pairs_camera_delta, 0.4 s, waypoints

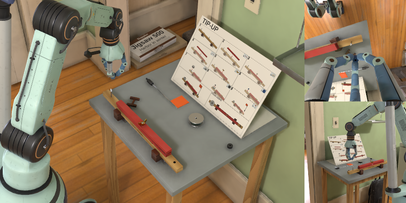R -147 -107 1764, 0 73 69, 18 -68 71, 12, tips 0 -13 146, 12 7 146, -13 7 147. Base. Camera 1274, 0 -73 -68

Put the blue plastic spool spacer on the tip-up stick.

position x=-12 y=+27 z=-2 rotation rx=-0.4 ry=-0.3 rz=+0.0 grip=-12 thumb thumb_x=+0 thumb_y=+3 thumb_z=-1 index index_x=-4 index_y=-2 index_z=-2 middle middle_x=+5 middle_y=-2 middle_z=-2 | base forward=+0 left=+0 turn_left=+0.0
